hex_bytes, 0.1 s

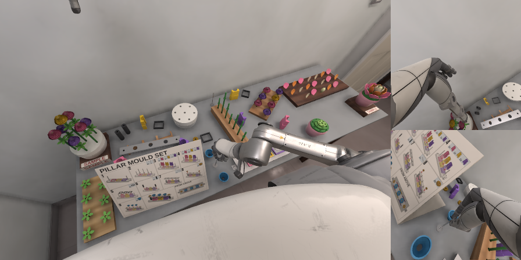R 103 679 285, -4 100 4, -75 -6 65, 0, tips 17 41 135, 18 57 136, 7 47 79, -10 44 70. L -264 139 455, 0 100 0, 32 0 -95, 104, tips 9 10 133, 25 -112 135, 6 -113 135, -11 -113 131. Base. Head -19 57. Camera 782, 0 84 54, 100 0 0

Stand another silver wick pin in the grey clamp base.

800800800800800800FFF800800800800800800800800800800800800800800800800800800000800800800800800800800800800800800800800800800800800
